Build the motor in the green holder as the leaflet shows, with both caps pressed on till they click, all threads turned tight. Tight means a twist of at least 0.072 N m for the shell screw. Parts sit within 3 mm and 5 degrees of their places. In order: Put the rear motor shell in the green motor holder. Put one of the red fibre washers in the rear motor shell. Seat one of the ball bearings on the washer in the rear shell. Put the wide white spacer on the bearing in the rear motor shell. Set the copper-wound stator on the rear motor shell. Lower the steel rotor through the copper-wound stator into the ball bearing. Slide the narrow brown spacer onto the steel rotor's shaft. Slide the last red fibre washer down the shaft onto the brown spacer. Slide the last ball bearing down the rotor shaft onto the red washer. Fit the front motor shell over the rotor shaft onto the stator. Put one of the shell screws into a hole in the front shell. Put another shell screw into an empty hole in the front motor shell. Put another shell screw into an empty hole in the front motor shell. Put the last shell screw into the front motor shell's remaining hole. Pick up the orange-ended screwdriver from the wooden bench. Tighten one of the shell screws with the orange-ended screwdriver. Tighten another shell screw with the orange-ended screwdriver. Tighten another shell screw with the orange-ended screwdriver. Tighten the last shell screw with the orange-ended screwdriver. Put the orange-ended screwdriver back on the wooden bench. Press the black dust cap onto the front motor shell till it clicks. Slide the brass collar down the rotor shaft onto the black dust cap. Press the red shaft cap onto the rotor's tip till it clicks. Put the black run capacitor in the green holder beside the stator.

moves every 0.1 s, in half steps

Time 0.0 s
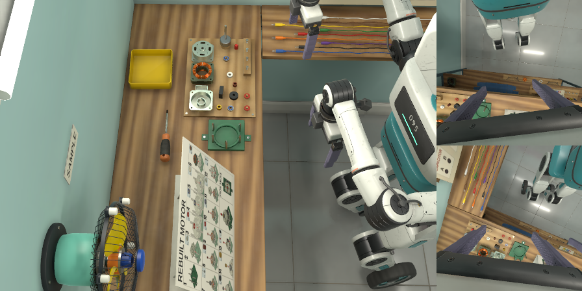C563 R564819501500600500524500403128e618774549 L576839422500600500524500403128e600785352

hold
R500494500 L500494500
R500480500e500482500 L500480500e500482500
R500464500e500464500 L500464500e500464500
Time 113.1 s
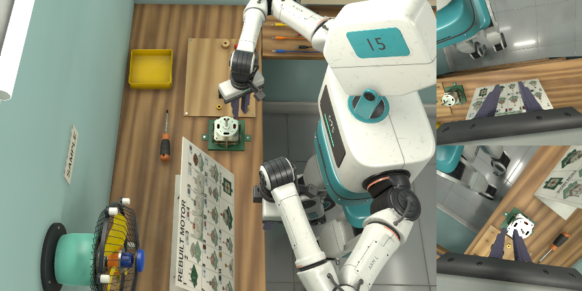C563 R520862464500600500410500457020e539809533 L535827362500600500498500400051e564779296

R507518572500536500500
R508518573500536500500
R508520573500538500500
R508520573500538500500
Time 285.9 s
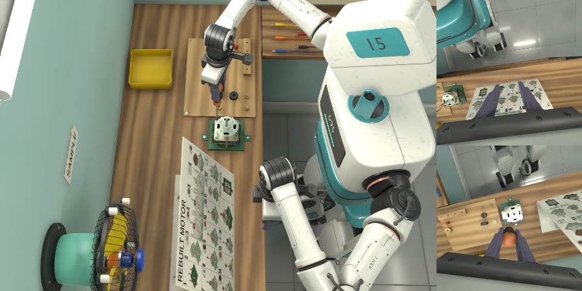C563 R503840466500600500470500405031e536791531 L535826363500600500498500400051e564779296

R500508503500434500500
R499506502500484500500
R500504497500544500500
R498502496500592500500e502492501
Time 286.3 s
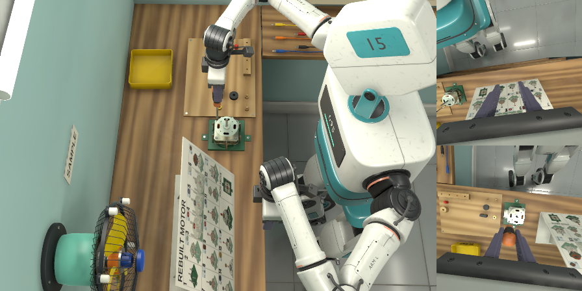C563 R503842466500600500485500401031e536792531 L535826363500600500498500400051e564779296

R498502496500612500500
R498502496500616500500
R497502497500614500500
R496502499500614500500e502492501
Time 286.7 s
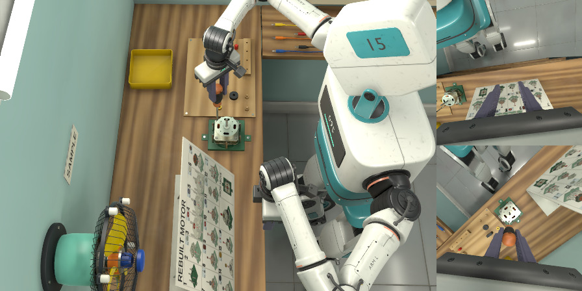C563 R502842465500600500416500446031e535790530 L535826362500600500498500400051e564779296

R496502499500616500500
R496502499500616500500
R496502499500616500500
R496502502500616500500e505492504
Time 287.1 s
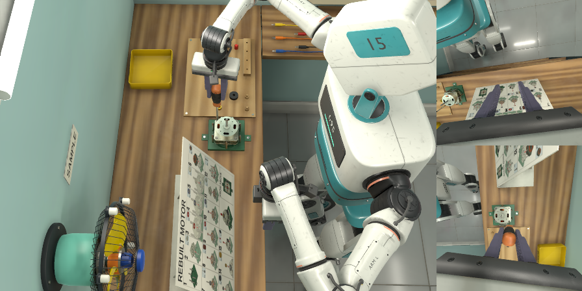C563 R501842465500600500405500530031e535789530 L535827362500600500498500400051e564779296

R497502503500614500500
R497502503500614500500
R497502503500616500500
R499502504500616500500e506494505
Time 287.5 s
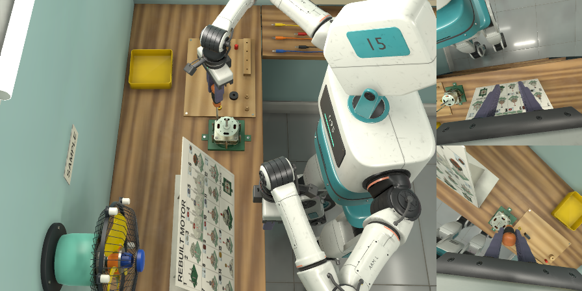C563 R500842466500600500461500592031e536788530 L535827362500600500498500400051e564779296

R499502504500616500500
R500502503500616500500
R502502504500614500500
R502502504500614500500e508492507
